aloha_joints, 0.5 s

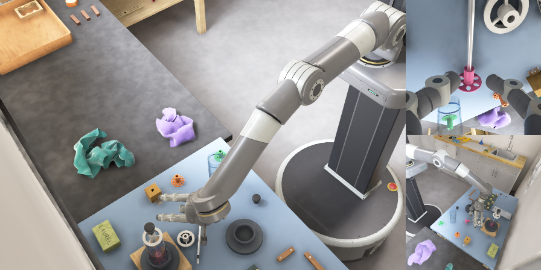R joints -3 78 10 39 -60 92 35, 773 -32 907, -13 -40 -91, 72 -67 19, 32, tips 0 -29 176, 30 125 157, 0 26 178, -30 125 157. Torso joints 872. Base. Camera 1152 559 2192, -35 -51 -79, -77 63 -6
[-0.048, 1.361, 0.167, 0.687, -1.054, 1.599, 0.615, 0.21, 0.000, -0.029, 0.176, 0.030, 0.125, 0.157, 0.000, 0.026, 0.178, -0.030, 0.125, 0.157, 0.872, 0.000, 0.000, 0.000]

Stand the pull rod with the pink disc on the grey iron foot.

[-0.059, 1.444, 0.156, 0.617, -1.050, 1.584, 0.623, 0.09, 0.000, -0.019, 0.176, 0.030, 0.125, 0.157, 0.000, 0.017, 0.178, -0.030, 0.125, 0.157, 0.872, 0.000, 0.000, 0.000]
